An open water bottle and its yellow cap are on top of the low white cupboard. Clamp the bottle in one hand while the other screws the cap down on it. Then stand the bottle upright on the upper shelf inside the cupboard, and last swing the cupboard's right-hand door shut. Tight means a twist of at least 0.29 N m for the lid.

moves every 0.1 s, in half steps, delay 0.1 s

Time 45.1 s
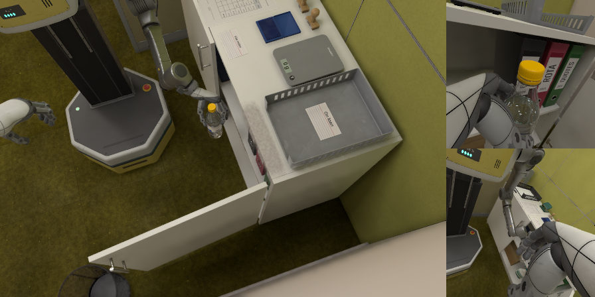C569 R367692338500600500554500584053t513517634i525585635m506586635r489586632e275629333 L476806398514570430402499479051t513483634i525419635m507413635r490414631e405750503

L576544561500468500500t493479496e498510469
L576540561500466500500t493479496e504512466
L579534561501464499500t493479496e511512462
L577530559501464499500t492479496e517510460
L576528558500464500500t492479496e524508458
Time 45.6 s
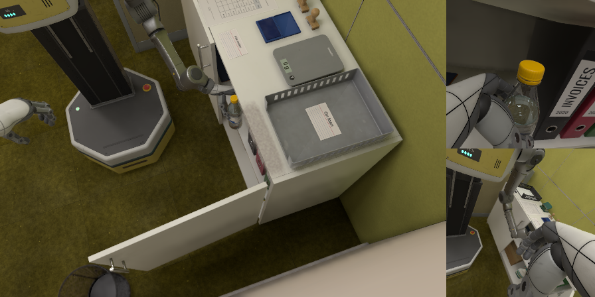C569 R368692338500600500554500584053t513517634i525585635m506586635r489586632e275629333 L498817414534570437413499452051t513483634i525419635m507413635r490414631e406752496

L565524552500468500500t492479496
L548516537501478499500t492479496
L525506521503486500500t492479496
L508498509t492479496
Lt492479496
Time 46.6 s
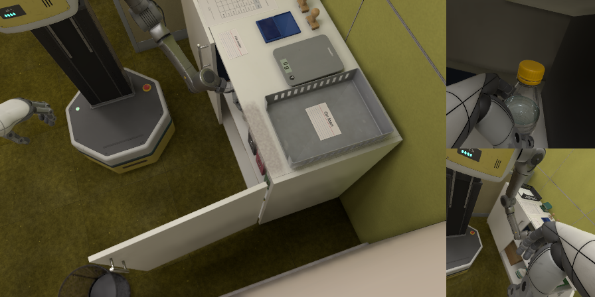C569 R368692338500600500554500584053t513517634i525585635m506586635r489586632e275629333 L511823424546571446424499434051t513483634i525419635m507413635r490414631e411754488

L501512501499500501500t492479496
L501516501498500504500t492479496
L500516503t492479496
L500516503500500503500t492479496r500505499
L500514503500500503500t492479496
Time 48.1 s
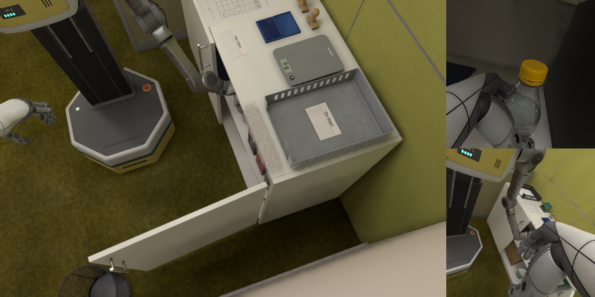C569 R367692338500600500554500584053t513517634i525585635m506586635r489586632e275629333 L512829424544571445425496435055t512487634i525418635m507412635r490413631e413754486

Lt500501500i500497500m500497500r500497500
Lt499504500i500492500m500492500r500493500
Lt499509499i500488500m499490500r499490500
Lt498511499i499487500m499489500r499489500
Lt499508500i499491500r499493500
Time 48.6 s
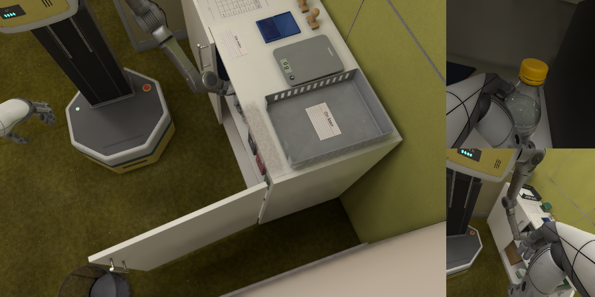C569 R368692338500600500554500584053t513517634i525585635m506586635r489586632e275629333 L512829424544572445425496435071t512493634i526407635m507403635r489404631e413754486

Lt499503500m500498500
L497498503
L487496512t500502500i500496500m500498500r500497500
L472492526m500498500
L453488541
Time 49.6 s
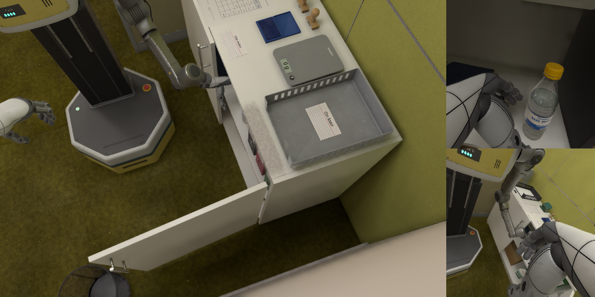C569 R367692339500600500554500584053t513517634i525585635m506586635r489586632e275629333 L492822430541578453427497431087t510500633i525397636m507397635r489397631e398753495

L422446434521498513500t501494501i500505500m500506501r500506500e523502492
L433442428519506512500e551502490
L445440420517514509500t501494500i500505500m500505500r500506500e569500483
L458438414515520508500i500505500m500505500r500506500e561502468
L471438410512526507500i500505500m500505500r500506500e544506453
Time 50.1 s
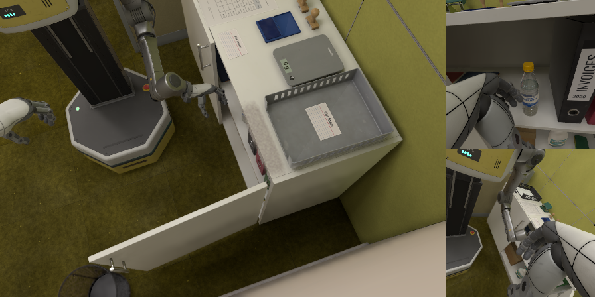C569 R367692339500600500554500584053t513517634i525585635m506586635r489586632e275629333 L474808412532588465425502434074t511493634i525403635m507404635r489404631e403754493

L478438406510530505500t501496500i500505500m500505500r500505500e536508447
L482438405508532503500t501495500i500505500m500505500r500505500e539504445
L482436405507534504500t501495500i500505500m500505500r500505500e540502441
L483436406507534504500t501495500i500505500m500505500r500505500e528502433
L482438407508532503500t501496500i500505500m500505500r500505500
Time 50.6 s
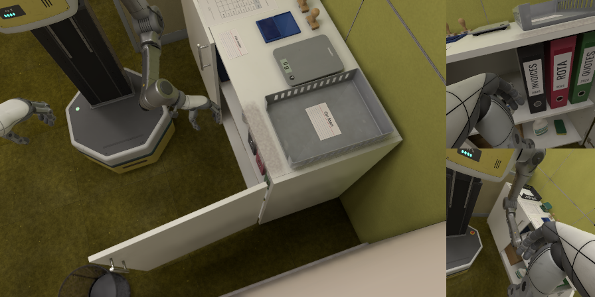C569 R367692338500600500554500584053t513517634i525585635m506586635r489586632e275629333 L468792387519592466410503457060t512487634i525411635m506412636r489412631e414755480

L482438407508532503500t501496500i500505500m500505500r500505500
L483436406507532504500t501496500i500505500m500505500r500505500
L485438408507532504500t501496500i500505500m500505500r500505500
L483440406506534503500t501496500i500505500m500505500r500504500e541482418
L483442403506534503500t501496501i500505500m500505500r500504500e544478418
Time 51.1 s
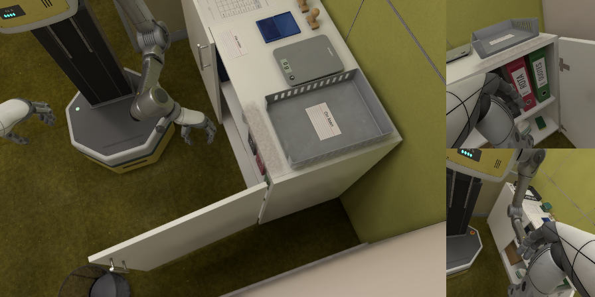C569 R367692338500600500554500584053t513517634i525585635m506586635r489586632e275629333 L463777363507595470401502485046t513481634i524419636m506419636r489420631e421754460

L483446403506534503500i500505500m500505500r500504500e540474416
L485450402504534502500t501496500i500505500m500505500r500504500e534470416
L486454398503536500500t501495500i500505500m500505500r500504500e533466418
L488460396501538501500t501494500i500505500m500505500r500504500e531462419
L489464395501538501500i500505500m500505500r500504500e528458422
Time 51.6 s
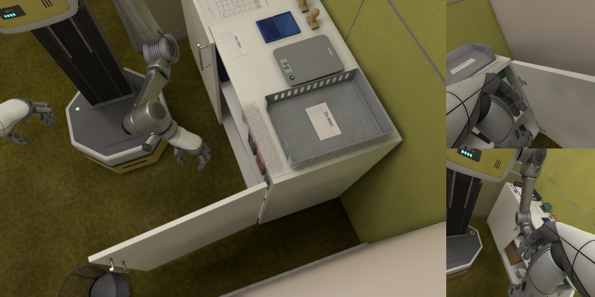C569 R367692338500600500554500584053t513517634i525585635m506586635r489586632e275629333 L459764336496597474401501517032t514475634i524426636m506427636r489426631e431747439

L488468393499538501500t501495500i500505500m500505500r500504500e527454423
L490474392499538501500t501495500i500505500m500505500r500504500
L490476392497540500500t501495500i500505500m500506500r500504500
L491476391496540501500t501495500i500506500m500506500r500504500
L491478391496540501500t501495500i500506500m500506500r500504500
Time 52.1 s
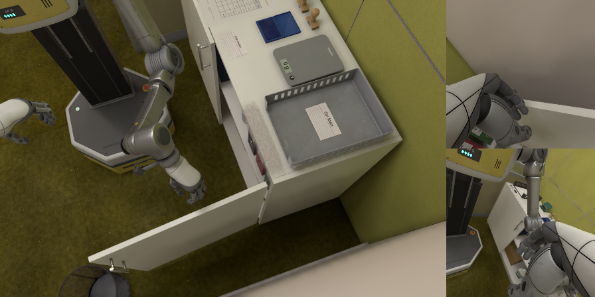C569 R367692338500600500554500584053t513517634i525585635m506586635r489586632e275629333 L456758308487597478414500550017t516468634i524434636m506435636r489432631e437735419

L492486395497538500500t501495500i500506500m500506500r500504500
L497512409497530500500t501495500i500506500m500506500r500504500
L501542428496520501500t501495500i500506500m500505500r500504500
L504568455497510500500t501495500r500504500
L507578475t501495500i500503499r500504500
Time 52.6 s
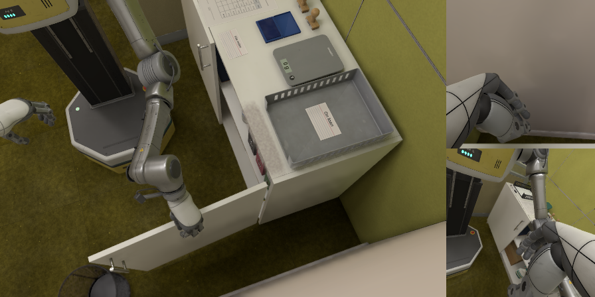C569 R367692338500600500554500584053t513517634i525585635m506586635r489586632e275629333 L455761284481596482430499572000t517460634i525443636m506444636r489438631e437720401

L506570486t501495500r500504500
L504552493t500498499i500502499m500501499r500504500
L501528499t501492497i499505498m500503498r500503500
Lt501485494i498510496m500505497
Lt501484494
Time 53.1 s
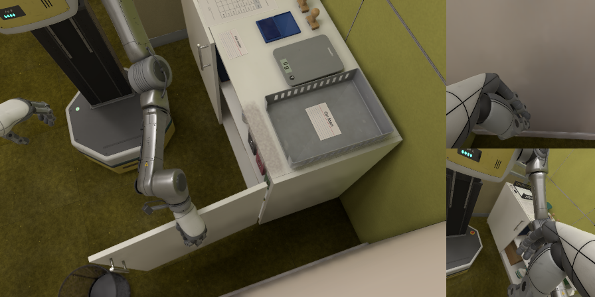C569 R367692338500600500554500584053t513517634i525585635m506586635r489586632e275629333 L456774280481596482431500572000t518456634i525445635m506446635r489444631e431717395

Lt500494498i499505499m500501500
L498498504t500499499i499502499m500500501
Lt500500499i499502499
L497498511t500499499
L492500524
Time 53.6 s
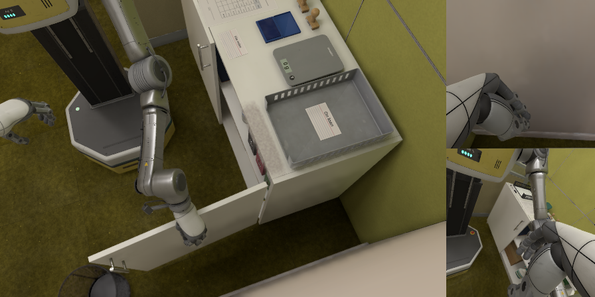C569 R367692338500600500554500584053t513517634i525585635m506586635r489586632e275629333 L456775280481596481430500572000t517456633i525445635m507446635r489444631e431717395

L485502536e514528533
L476500544500504500500
L468500554501506499500m500500499
L460502565501508499500
L458500572501510499500
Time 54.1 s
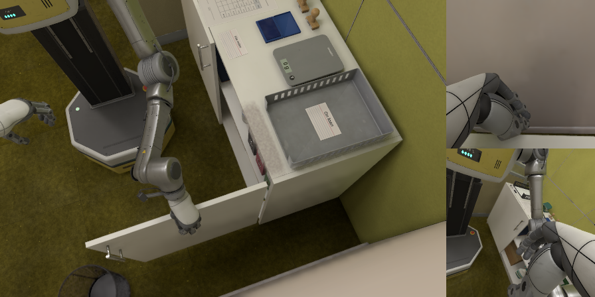C569 R367692338500600500554500584053t513517634i525585635m506586635r489586632e275629333 L451775290482597482432501573000t518455633i525444635m507446635r489444631e435726406

L462500574503510497500
L468500577503508497500
L472500578503508497500
L475502581501510499500t500497500i499503499e517528569
L479502583501510499500
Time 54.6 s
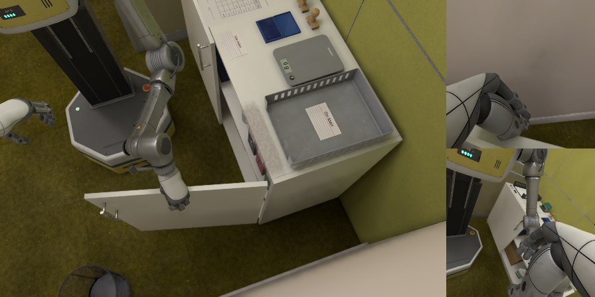C569 R367692338500600500554500584053t513517634i525585635m506586635r489586632e275629333 L442775310483597485438501578000t518456633i525445635m507446635r489444631e437737424

L484500586503510497500
L489498587503510497500
L494500588503508497500t500498499
L498500589504508499500i500503499
L504500589503510497500
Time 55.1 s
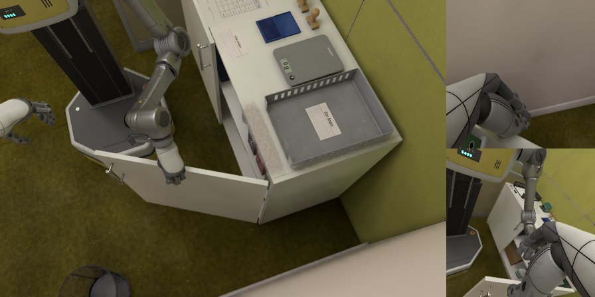C569 R367692338500600500554500584053t513517634i525585635m506586635r489586632e275629333 L439775332485598487444502583000t518455634i525444635m507446635r489444631e441743444

L508500588501510499500t500499499e527496579
L514500588501508499500e530490579
L518500587503508497500
L521498584503508497500t500497500i499503499
L524498581503510497500t501491497i498506498m500502499r500501499
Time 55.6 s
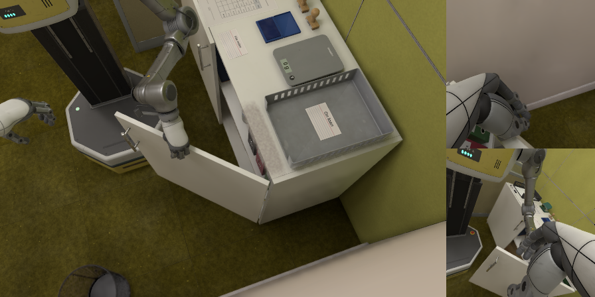C569 R367692338500600500554500584053t513517634i525585635m506586635r489586632e275629333 L443775355486599490451502587000t517456633i525445635m507446635r489444632e447743466

L530498579503510497500t501485495i498509497m500504499r500503499
L534500578503508497500t502483493i497511495m499505498
L537500578501508499500t502481493i497512495
L541498576501508499500t502482493r500503499
L546498572503508497500t502482493
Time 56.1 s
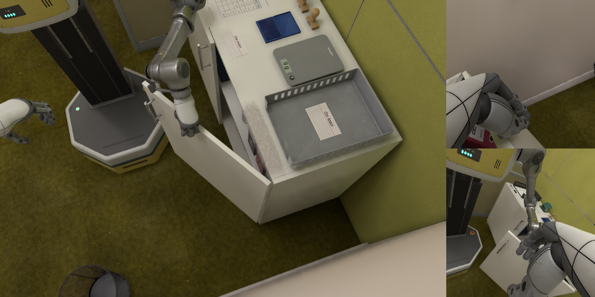C569 R368692338500600500554500584053t513517634i525585635m506586635r489586632e275629333 L452775375488599493458502591000t518453633i525445636m506447634r489445631e454735488

L549498570503508497500t501483493
L552498567503508497500t501487494i498511495m500503498
L554498564502508496500t501496498i499506498m501501500r500499500
L553498557502506496500t500502499i500502499m501499500
L551498551501506499500
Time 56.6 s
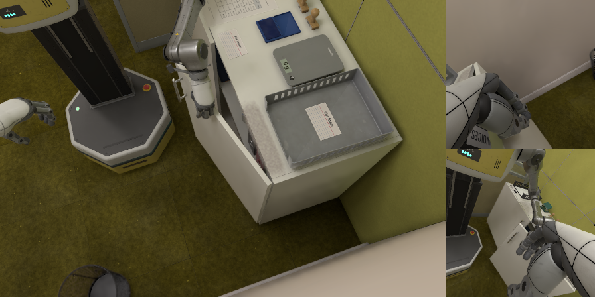C569 R368692338500600500554500584053t513517634i525585635m506586635r489586632e275629333 L465775392490599495465501594000t518454633i526445636m506447635r489446630e461722506

L547498544501506499500r500499501
L544498538501506499500t500499500
L539500532501504499500
L535498525500504497500e521460511
L529498522e518464508
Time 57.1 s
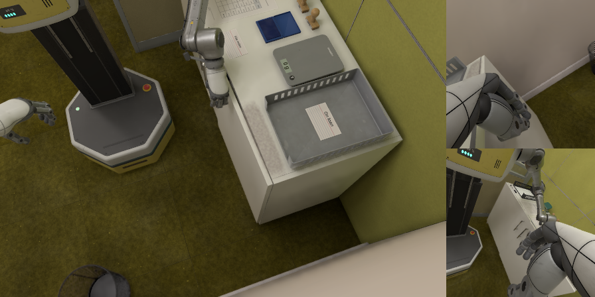C569 R368692338500600500554500584053t513517634i525585635m506586635r489586632e275629333 L477775403491600497470500595000t518456633i526445635m507447634r489445631e466708514

L525496518501502499500e514472503
L518496513
L512498507
L507500504
L506500503500500500500t500498500
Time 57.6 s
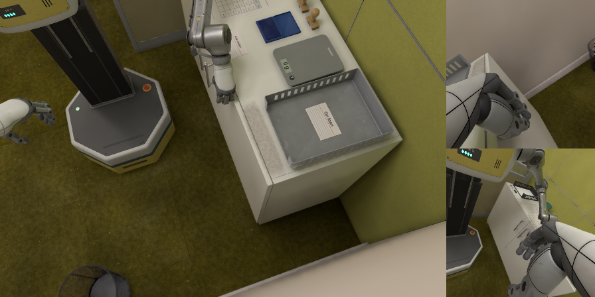C569 R367692338500600500554500584053t513517634i525585635m506586635r489586632e275629333 L482775406492600498472500596000t518456633i526445635m507447634r489445631e469702516

hold
Li499502499
hold
L499496501i499503499
L490490498t500498499
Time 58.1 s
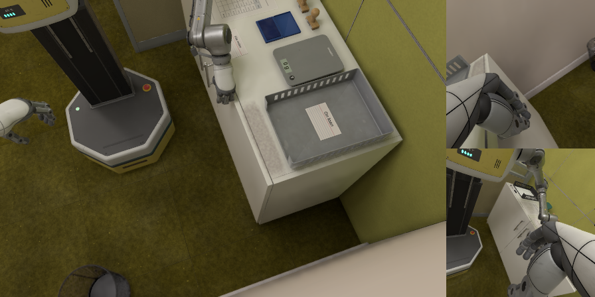C569 R367692338500600500554500584053t513517634i525585635m506586635r489586632e275629333 L482775406492600498472500596000t518455634i525444635m507446634r489445631e469701516

L475484493t499500500i499501500m500498501r499498500
L457474486t498508501i501492501m500489502r500491501
L443468482t497517501i501482501m500484501r500485500
L440466482t497519500i500478501m500481500r500481500
L448472483t498513500i499486499m500486500r500487499
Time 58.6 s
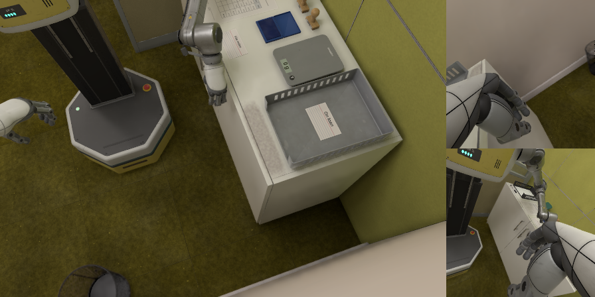C569 R368692339500600500554500584053t513517634i525585635m506586635r489586632e275629333 L473770403492600498471500596016t516466635i526433637m507434636r489434632e468704516

L462480489m500492500r500492500
L478488494r500497500
hold
L496496501
hold
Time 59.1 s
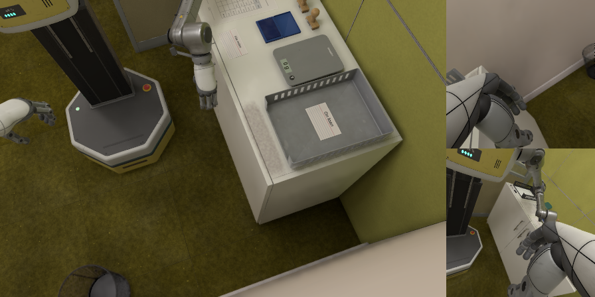C569 R368692338500600500554500584053t513517634i525585635m506586635r489586632e275629333 L467766400491600498471500596035t514475634i525424635m507423636r489423632e467707514

hold
hold
hold
L497498500
hold
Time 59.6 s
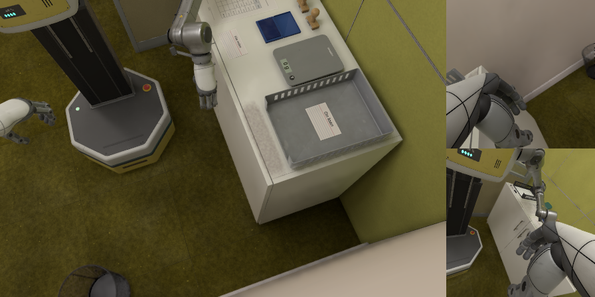C569 R368692338500600500554500584053t513517634i525585635m506586635r489586632e275629333 L467766400491600498471500596036t514475634i525424635m507423636r489423632e467707514

hold
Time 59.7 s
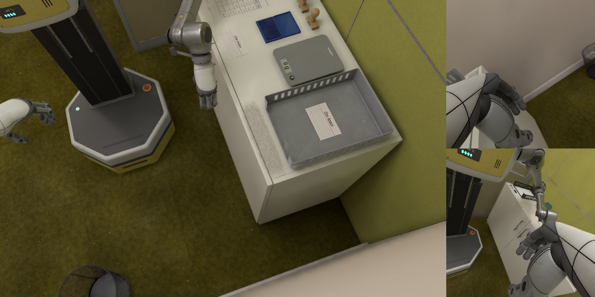C569 R368692338500600500554500584053t513517634i525585635m506586635r489586632e275629333 L466766400491600498471500596036t514475634i525424635m507423636r489423632e467707514

L499498501
done
